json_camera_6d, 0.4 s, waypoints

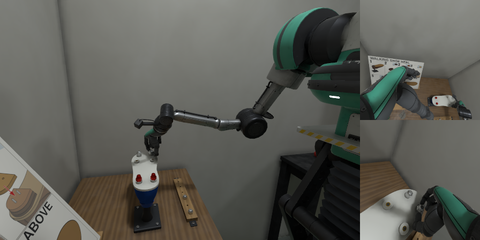R -122 148 752, -1 97 24, -56 -21 80, 13, tips 17 27 106, 17 66 108, 7 43 69, -10 40 60, -22 40 53. L -33 -203 186, -15 48 86, 86 -37 35, 96, tips 15 12 123, 21 -106 124, 4 -106 125, -13 -107 122, -28 -104 102. Base. Camera 494, 2 -97 -24
{"right": {"position": [-0.122, 0.148, 0.752], "rotation": [-0.825, 0.123, -0.551, -0.564, -0.206, 0.800], "gripper": 0.013, "thumb": [0.017, 0.027, 0.106], "index": [0.017, 0.066, 0.108], "middle": [0.007, 0.043, 0.069], "ring": [-0.010, 0.040, 0.060], "little": [-0.022, 0.040, 0.053]}, "left": {"position": [-0.033, -0.203, 0.186], "rotation": [-0.486, -0.795, 0.363, 0.862, -0.367, 0.351], "gripper": 0.096, "thumb": [0.015, 0.012, 0.123], "index": [0.021, -0.106, 0.124], "middle": [0.004, -0.106, 0.125], "ring": [-0.013, -0.107, 0.122], "little": [-0.028, -0.104, 0.102]}, "base": [0.000, 0.000, 0.000]}

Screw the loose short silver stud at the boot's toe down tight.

{"right": {"position": [-0.125, 0.147, 0.754], "rotation": [-0.188, 0.235, -0.954, -0.982, -0.060, 0.179], "gripper": 0.009, "thumb": [0.017, 0.031, 0.105], "index": [0.017, 0.062, 0.107], "middle": [0.007, 0.043, 0.073], "ring": [-0.010, 0.040, 0.065], "little": [-0.021, 0.039, 0.059]}, "left": {"position": [-0.034, -0.203, 0.186], "rotation": [-0.487, -0.794, 0.363, 0.861, -0.367, 0.352], "gripper": 0.096, "thumb": [0.015, 0.012, 0.123], "index": [0.021, -0.106, 0.124], "middle": [0.004, -0.106, 0.125], "ring": [-0.013, -0.107, 0.122], "little": [-0.028, -0.104, 0.102]}, "base": [0.000, 0.000, 0.000]}
